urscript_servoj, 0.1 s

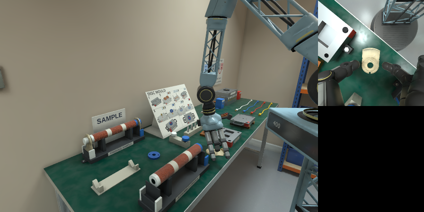R joints 46 39 1 137 -36 18 -96, 290 -304 44, -25 0 -97, 6 100 -1, 60, tips 0 -43 167, 30 124 157, 0 40 169, -30 123 158. Torso joints 547. Base. Camera 542 486 482, 4 -96 -28, -100 -4 0
servoj([0.8082, 0.6802, 0.0132, 2.3835, -0.6301, 0.3139, -1.6790])
rq_move(155)
set_thumb([0.000, -0.043, 0.167])
set_index([0.030, 0.124, 0.157])
set_middle([0.000, 0.040, 0.169])
set_ring([-0.030, 0.123, 0.158])
set_torso([0.547])
set_base([0.000, 0.000, 0.0000])

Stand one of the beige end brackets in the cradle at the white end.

servoj([0.7788, 0.7337, -0.0185, 2.3708, -0.6437, 0.2695, -1.6488])
rq_move(154)
set_index([0.030, 0.125, 0.157])
set_middle([0.000, 0.041, 0.170])
set_ring([-0.030, 0.125, 0.156])
set_base([0.000, 0.000, 0.0003])
